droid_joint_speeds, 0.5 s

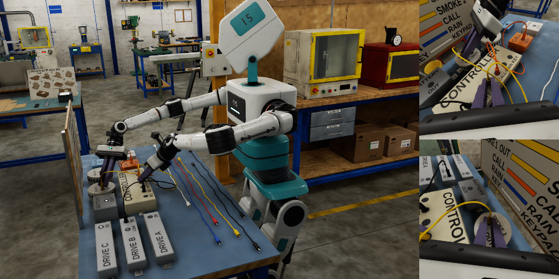R joints 77 21 -82 45 112 -48 -49, 715 -70 62, 37 61 -70, 86 -51 1, 11. L joints 91 27 -107 102 51 -40 53, 555 -36 73, 51 -48 -71, -70 -72 -1, 11. Torso joints 380. Base. Camera 659 1348 720, -26 -90 -34, -95 29 -4

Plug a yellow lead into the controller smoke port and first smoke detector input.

[0.01, -0.02, 0.00, -0.03, 0.01, -0.02, 0.00, 0.80, 0.00, 0.00, 0.00, 0.00, 0.00, 0.00, 0.00, 0.79, 0.000, 0.000, 0.000, 0.000]
